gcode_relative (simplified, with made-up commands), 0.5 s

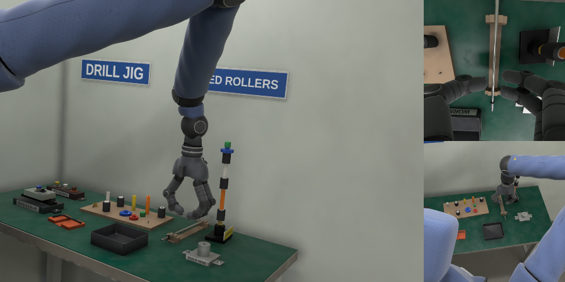R 685 -12 63, 0 0 -100, 54 -84 -1, 22, tips 0 -23 158, 15 21 160, -15 21 160. Camera 221 -1060 441, 44 89 -13, 90 -43 9

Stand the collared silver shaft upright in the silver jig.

G91 G1 X-2.2 Y-0.4 Z-9.0 A0.4 B0.0 C0.4 S22.0
